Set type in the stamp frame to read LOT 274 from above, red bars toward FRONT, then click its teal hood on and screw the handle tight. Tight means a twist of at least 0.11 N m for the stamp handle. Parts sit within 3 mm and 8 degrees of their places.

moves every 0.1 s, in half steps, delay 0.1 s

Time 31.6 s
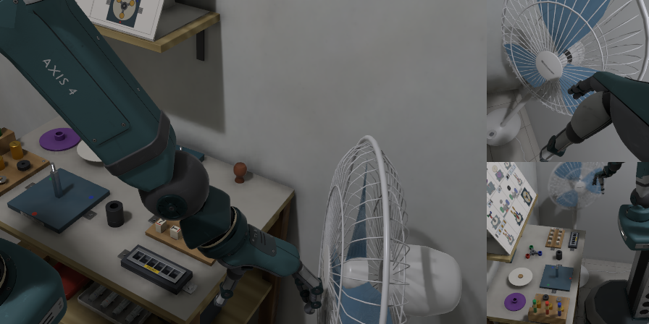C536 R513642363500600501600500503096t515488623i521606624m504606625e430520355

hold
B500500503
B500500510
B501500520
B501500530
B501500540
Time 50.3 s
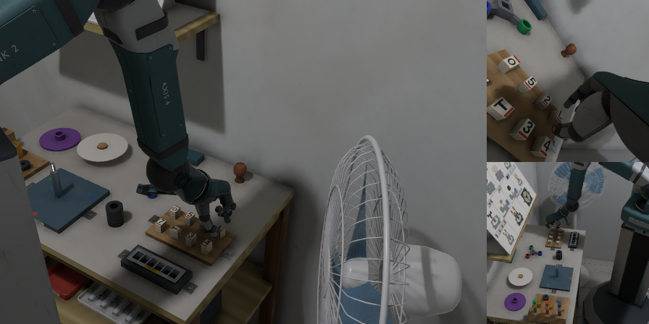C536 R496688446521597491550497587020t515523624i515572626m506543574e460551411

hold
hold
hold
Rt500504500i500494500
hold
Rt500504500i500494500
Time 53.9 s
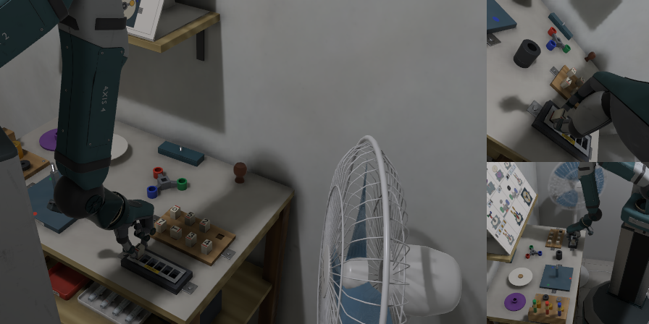C536 R458687429507600496554500584008t515529625i516559626m506545563e451547417

hold
Rt502509498i500491498
hold
hold
R500504500501498497500
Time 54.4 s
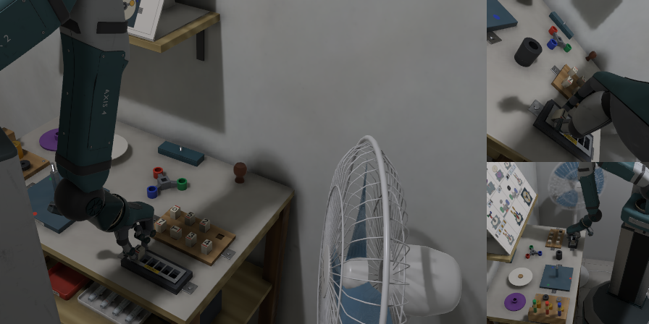C536 R458688429507600496554500584008t516529625i515560626m506545563e451548417

R500508500501496494500
R500508500
hold
hold
R500504500t501505499i501496499
Rt500501500i500499500
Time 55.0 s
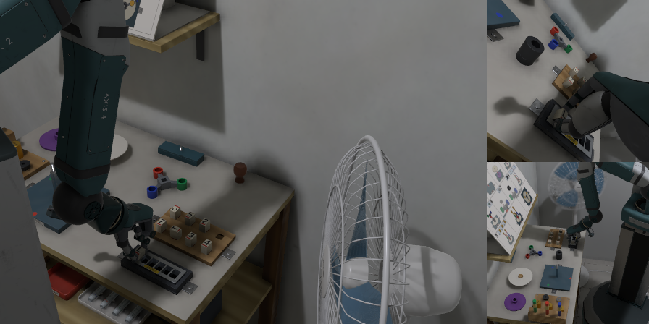C536 R458689429510599497552498585008t516529625i515560626m506545563e452550418

Rt500498500i500502500
Rt500496500i499504500
Rt500490500i499513499m500500502
Rt500489499i500514498m500497504
Rt500490499i500510498m500500505
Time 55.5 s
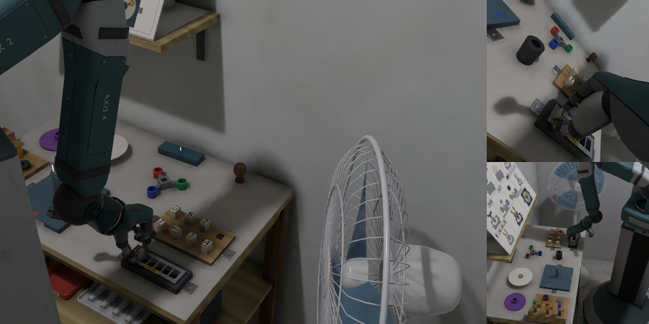C536 R458689429510599497552498585018t516523625i515567626m506545564e452550418

Rt499499500i500502500m500500506
R500490500t500505500i500498500m500500506
R500472500m500500506
R508462516500498500500i500498500m500499503
R520466547500496500500m500500502
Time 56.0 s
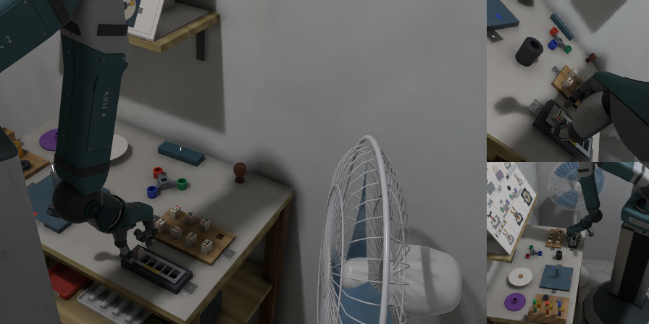C536 R458686429510599497552498585021t516522624i515572625m506543572e450545416

R530478573500494500500
R538490590500494500500i500499500
R541498595500494500500
R541500595501496502500
R535504585501496502500
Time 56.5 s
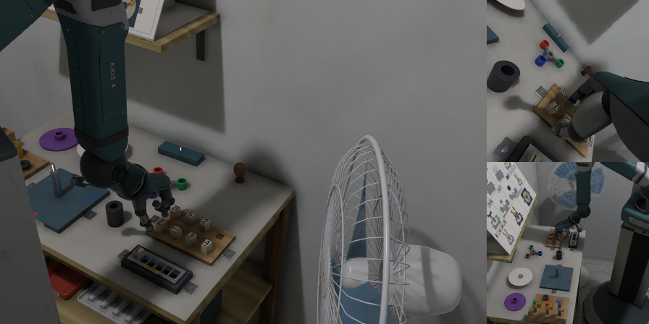C536 R467682449510599497548498588019t516523624i515571625m506543573e446542417

R526512567
R517514541502498499500
hold
hold
hold
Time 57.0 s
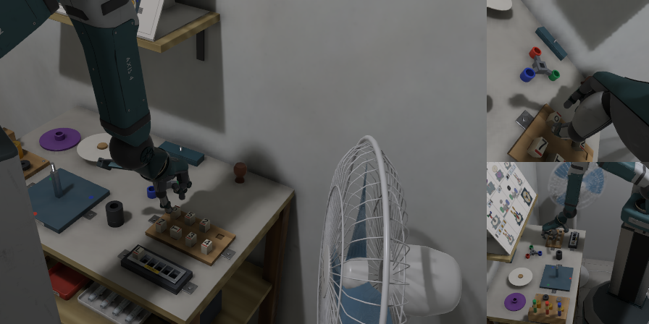C536 R472684461509600498547498588019t516523624i515571625m506543574e446546420

hold
R500510500
R500520500499498498500
R499526498
R500522500
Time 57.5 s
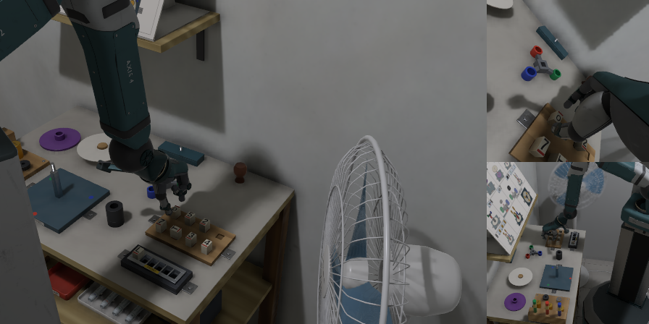C536 R472687461510599497546498589019t516523624i515571625m506543574e447549421

R500514500
hold
hold
hold
Rt500504500i500495500
hold
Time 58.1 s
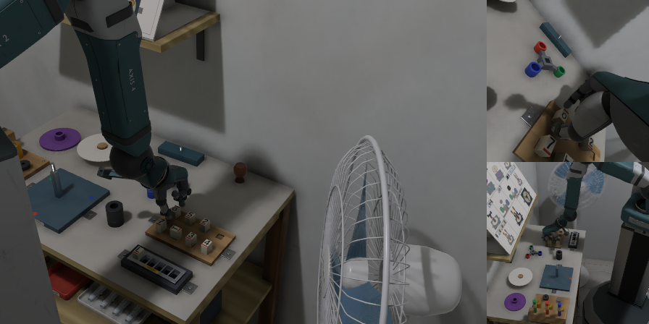C536 R472689461510599498546498589018t516523624i515570625m506543574e447551421

Ri500495500
Rt499504500i500495500
Ri500495500
Rt499504500i500495500
Rt500504500i500495500
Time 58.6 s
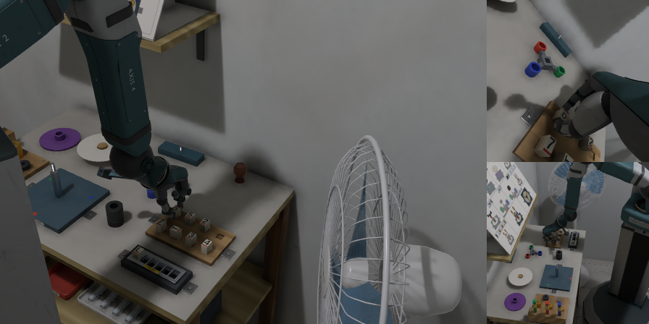C536 R472689461510599498546498589009t515529624i515563626m506543574e447551421

Rt500501500i500495500
Rt501502499i501496499
Rt501507498i501493497m500500498
R500490500t501508498m500500497
R500470500t500509498i501493498
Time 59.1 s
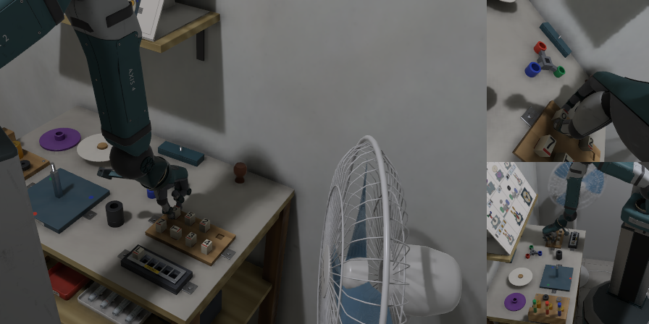C536 R472689461510599497546498589007t515529624i516560625m506543572e447550421

R500450496500508507500m500500497
R500436488500522519500m500500497
R500444481499540532500t501508498i501492498m500500497
R502464477498554542500
R500484474497564547500m500500497
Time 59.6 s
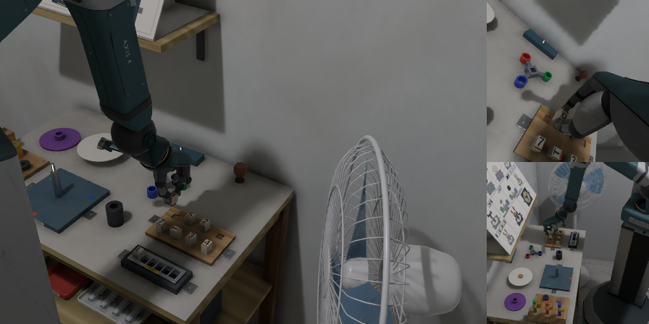C536 R471677458494600497562506578007t515530624i516560625m507544568e445539416

R501494471494570546500
R499500468492572543500
R499502468491572541500m500500497
R499502468489574538500
R497502466486576535500
